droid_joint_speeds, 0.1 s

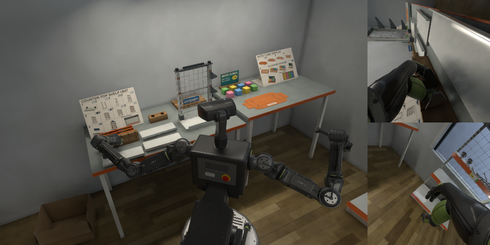R joints 143 113 -97 114 67 -99 21, 289 -580 868, 7 -5 -100, 86 -50 8, 42, tips 15 18 124, 24 75 125, 6 75 125, -10 40 66, -21 39 59. L joints 130 128 -75 66 98 -98 -120, 108 759 790, 51 50 -70, -70 72 0, 22, tips 15 -28 124, 24 -65 125, 6 -65 126, -10 -40 66, -21 -39 59. Torso joints 168. Base. Camera -976 -238 1798, 78 34 -53, 36 -93 -7

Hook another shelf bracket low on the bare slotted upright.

[0.00, 0.00, 0.00, 0.00, 0.00, 0.00, 0.00, 0.56, 0.000, 0.000, 0.000, 0.000, 0.000, 0.000, 0.000, 0.000, 0.000, 0.000, 0.000, 0.000, 0.000, 0.000, 0.000, 0.00, 0.00, 0.00, 0.00, 0.00, 0.00, 0.00, 0.82, 0.000, -0.039, 0.000, 0.000, 0.049, 0.000, 0.000, 0.059, 0.000, 0.000, 0.000, 0.000, 0.000, 0.000, 0.000, 0.000, 0.000, 0.000, 0.00]
